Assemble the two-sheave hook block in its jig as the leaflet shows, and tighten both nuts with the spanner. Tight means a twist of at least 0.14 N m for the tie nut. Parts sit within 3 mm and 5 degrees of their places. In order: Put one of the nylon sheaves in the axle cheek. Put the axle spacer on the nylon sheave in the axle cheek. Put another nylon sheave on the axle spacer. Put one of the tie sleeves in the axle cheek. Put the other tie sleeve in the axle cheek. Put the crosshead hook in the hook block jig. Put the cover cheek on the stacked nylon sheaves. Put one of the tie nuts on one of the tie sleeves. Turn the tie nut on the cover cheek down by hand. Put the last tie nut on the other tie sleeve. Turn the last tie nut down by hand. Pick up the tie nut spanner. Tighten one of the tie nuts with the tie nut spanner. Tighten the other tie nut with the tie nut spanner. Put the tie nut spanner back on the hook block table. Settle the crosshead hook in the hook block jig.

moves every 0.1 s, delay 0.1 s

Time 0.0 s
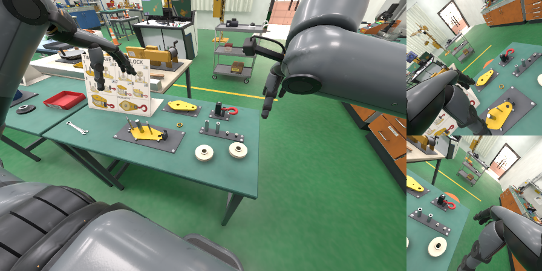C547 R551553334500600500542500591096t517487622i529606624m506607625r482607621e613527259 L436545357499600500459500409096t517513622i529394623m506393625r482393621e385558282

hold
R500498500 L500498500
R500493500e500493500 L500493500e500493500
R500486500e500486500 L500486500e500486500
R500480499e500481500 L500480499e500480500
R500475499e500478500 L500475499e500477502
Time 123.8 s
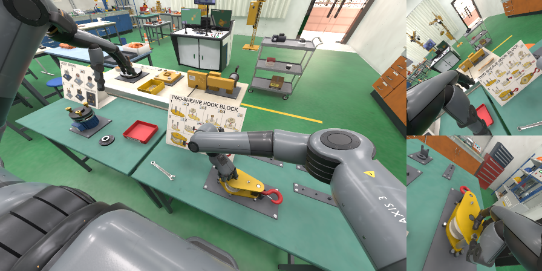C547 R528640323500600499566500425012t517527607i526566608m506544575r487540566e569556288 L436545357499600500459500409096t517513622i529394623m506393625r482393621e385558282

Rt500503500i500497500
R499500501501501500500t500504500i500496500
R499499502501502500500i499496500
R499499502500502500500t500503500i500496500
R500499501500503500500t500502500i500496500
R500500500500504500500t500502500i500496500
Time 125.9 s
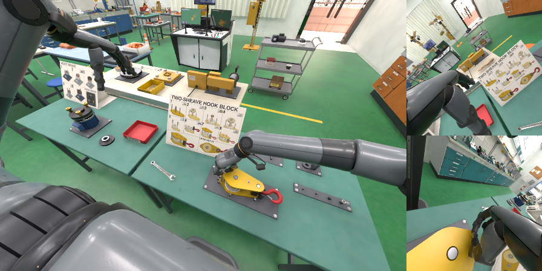C547 R527640325500600500400500504000t516533607i525556608m506544565r487541558e604549272 L436545357499600501459500409096t517513622i529394623m506393625r482393621e385558282

R500501499500515500500t502505498m500501498r500501499
R500501500500514500500
R501501499500514500500
R501501499501514499500
R501501501501514499500e484469508
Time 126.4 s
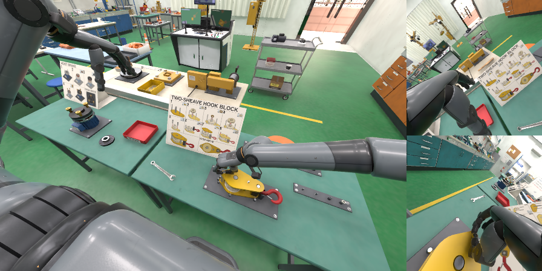C547 R528640325500600500405500531001t516533607i525556608m506545563r487542557e603538272 L436545357499600500459500409096t517513622i529394623m506393625r482393621e385558282

R501501500500514500500
R500501499499512500500e504502497
R499501498500511500500e518521489
R500501499501512500500
R500500499501513500500e522530484
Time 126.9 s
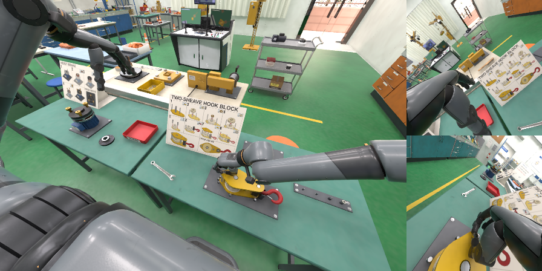C547 R528640325500600500415500552001t516533607i525556608m506545563r487542557e606539269 L436545357499600500459500409096t517513622i529394623m506393625r482393621e385558282

R500500500500512500500
R500500500500512500500
R500500500501512500500
R500500500501512500500
R500500500501516500500
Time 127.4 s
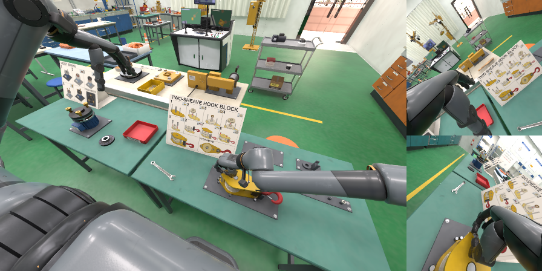C547 R528640325500600500428500570001t516533607i525556608m506545563r487542557e612552263 L436545357499600500459500409096t517513622i529394623m506393625r482393621e385558282

R500500499500532499500e505538487
R500500499500548499500
R501500499501556499500e488547498
R501499499501557499500
R501499499500558499500e468538515
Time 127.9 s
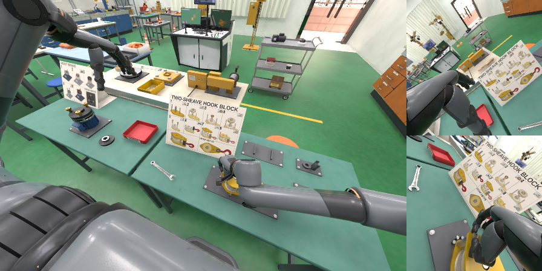C547 R529640324499600499502501600001t516533607i525556609m506545563r487542557e609573261 L436545357499600500459500409096t517513622i529394623m506393625r482393621e385558282

R500500498500554499500e464529519
R500500498500541498500
R500499499500527498500e478513510
R500499499500513499500
R500499499500504499500
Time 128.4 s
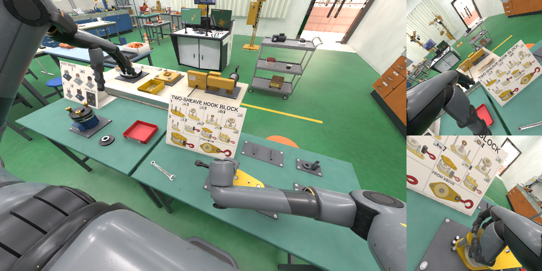C547 R529641324499600500562500579001t516533607i525557609m506545563r487542557e596583267 L436545357499600500459500409096t517513622i529394623m506393625r482393621e385558282

Rt504505498i500494497r500501499
hold
Rt502504499i500496498
R500499499500496499500t500501499i500499499r500499501
R500499500500490500500t499500500i500501500r500499501
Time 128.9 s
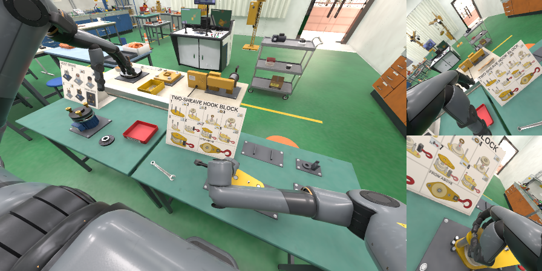C547 R529640324500600500560500580002t517533607i525557609m506545563r486543556e596582267 L436545357499600500459500409096t517513622i529394623m506393625r482393621e385558282

R500500500500483500500t499499500i500501500
R500500501500475500500t499498500i500502500
R500500501500462500500t499497500i500502500e527474490
R500500501500450500500t500493500i501507500m500499502r500499502
R500500501500445500500i501508499m500500506r500499505e529462487
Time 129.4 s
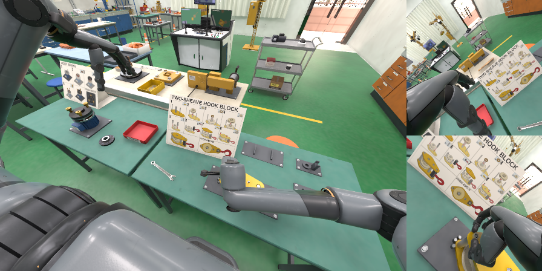C547 R529641324501600500507500600007t516529607i525561609m506544564r487542557e608572263 L436545357499600500459500409096t517513622i529394623m506393625r482393621e385558282

R500500501500444501500t501497500i500506500m500499508r500498506
R499501501499444501500m500499507r500499506
R499501501499447501500t501501500m500500505r500500505e496445515
R500500501500458501500t501500501i500499500m500500504
R501500501500469501500
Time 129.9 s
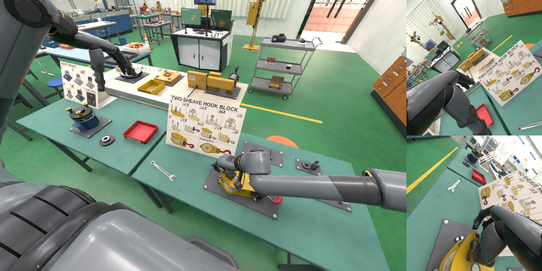C547 R528642325501600500423501563012t517527607i526567609m506544573r487540566e610548266 L436546357499600501459500409096t517513622i529394623m506393625r482393621e385559281

R500501499499474501500r500500501
R501502501500476501500t500499501e431431535
R502501504501470500500t499499501e416445532
R503501503500461499500e425473524
R502501499498454499500e452500517
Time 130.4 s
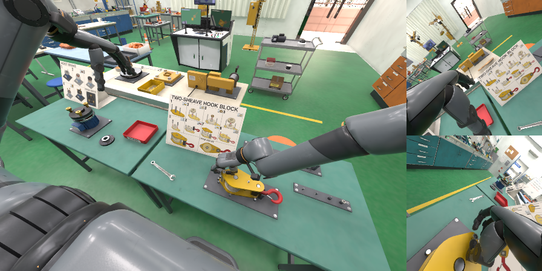C547 R527640326499600502401499511011t518527607i526566609m506543575r487540567e579520282 L436545357499600501459500409096t517513622i529394623m506393625r482393621e386558282

R502501497498449499500t499499501e472518514
R502502496499445500500e480528513
R500501497499444500500e486535512
R498501498499444499500e490539510
R499502499499444499500t500499500e487539508
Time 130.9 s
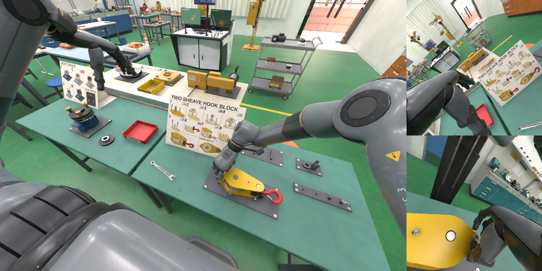C547 R527639324499600501436500423012t517527608i526566609m506543575r487540567e568534288 L436545357499600501459500409096t517513622i529394623m506393625r482393621e385558282

R500502499500445499500e486536506
R501501499500444500500e484529504
R501501500500444500500e483523503
R501501500500445499500e481510502
R501500500501450499500
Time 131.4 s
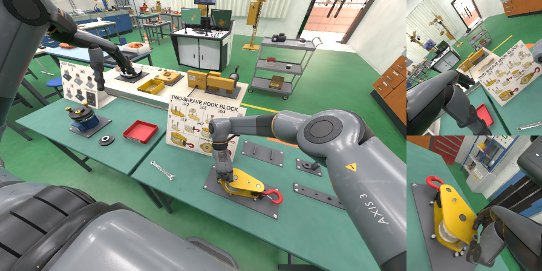C547 R528640323499600500533500405012t517526607i526566609m506543575r487540567e561545290 L436545357499600500459500409096t517513622i529394623m506393625r482393621e385558282

R500500500500462499500e491495500
R499501500500477499500
R500501500500490500500
Rt500501500
hold
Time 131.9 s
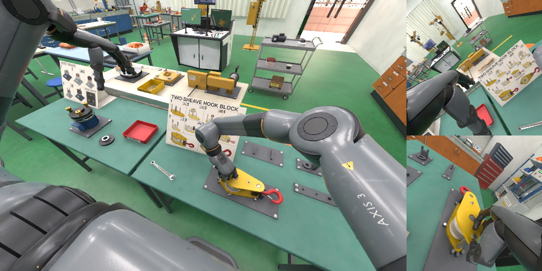C547 R528639323500600500566500425012t517526608i526566609m506543575r487540567e558544290 L436545357499600500459500409096t517513622i529394623m506393625r482393621e385558282

hold
R499500500500501500500t500504500i499496500
R499500500500502500500t500504500i499495500
R499500500500503500500t500504500
R500500500501503500500i499495500
R500500500500503500500t500502500i499495500
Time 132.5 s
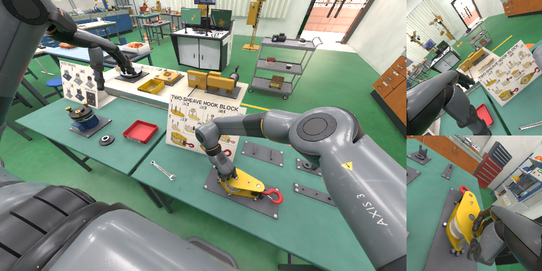C547 R527639323500600500564500423005t517530608i525561609m506543575r487540567e558544290 L436545357499600500459500409096t517513622i529394623m506393625r482393621e385558282

R500500500500505500500t500497500i499495500
R500500500500510500500i499495500
R500500500500518500500t500501499i500499499
R499500500500534500500t501505499i500497498m500500498r500500498
R498501501500548500500t501507498i500496497m500500497r500500497
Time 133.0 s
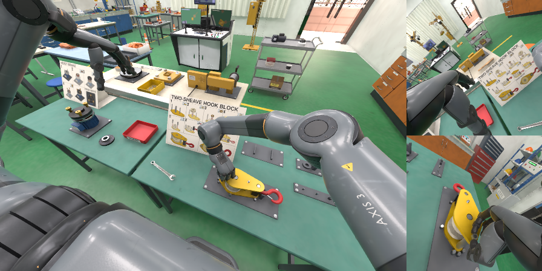C547 R527639323500600500545500411004t517530607i525556609m506543575r487540567e561548290 L436545357499600500459500409096t517513622i529394623m506393625r482393621e385558282

R499501501500555500500
R499500501500556500500t501506498i500494497m500500497r500500497
R500500501500556500500m500500497r500500497
R500500501501556500500m500500497e547496486
R501500501501556500500m500500497r500500497
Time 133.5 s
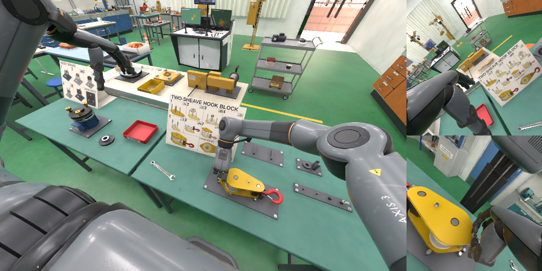C547 R527640324501600500448500414001t517532607i525556608m506544570r487540562e582551285 L436545357499600500459500409096t517513622i529394623m506393625r482393621e385558282

R501501501500557501500m500500497
R501501501500556501500
R502501500501556501500m500500497r500501497e536483477 Le500499500
R502501500501556500500
R502501499501556500500
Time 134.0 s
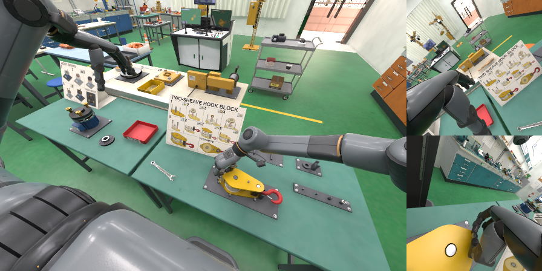C547 R527640325500600499400500502001t516532607i525556608m506544566r487541558e601543274 L436546357499600500459500409096t517513622i529394623m506393625r482393621e385559282

R501501499501556500500m500501498r500501499
R501501498500556500500
R501501498500556500500
R502500498501556499500e455467516
R502500498501557498500e470490513
